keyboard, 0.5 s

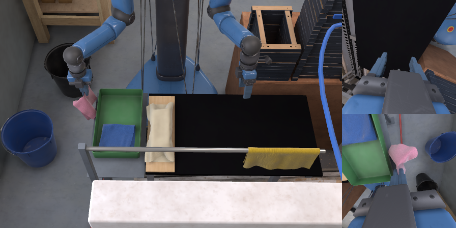R -358 1440 1009, 6 100 -6, -100 6 1, 3. L 326 1372 977, 3 97 -24, -13 24 96, 64. Base. Camera 1542, 1 85 53, 100 -1 0

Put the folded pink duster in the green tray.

R> d34 f20 s1 i1 j2 x3
